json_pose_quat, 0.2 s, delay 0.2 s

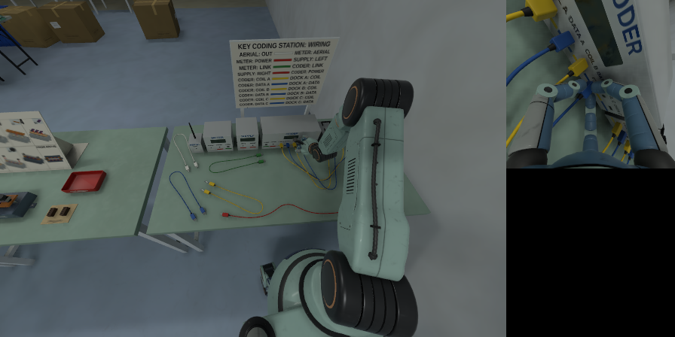R 611 -198 52, 75 -5 -66, 27 -89 37, 12, tips 0 -16 145, 9 5 142, -14 8 146. Base. Head -11 56. Camera 39 196 767, 54 -11 -83, -19 -98 0
{"arm": {"position": [0.611, -0.198, 0.052], "rotation": [0.119, 0.886, 0.205, 0.398], "gripper": 0.012, "thumb": [0.000, -0.016, 0.145], "index": [0.009, 0.005, 0.142], "middle": [-0.014, 0.008, 0.146]}, "base": [0.000, 0.000, 0.000], "head": [-0.196, 0.983]}

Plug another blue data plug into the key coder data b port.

{"arm": {"position": [0.614, -0.197, 0.052], "rotation": [0.122, 0.884, 0.204, 0.402], "gripper": 0.000, "thumb": [0.000, -0.010, 0.143], "index": [0.007, 0.004, 0.142], "middle": [-0.009, 0.000, 0.142]}}
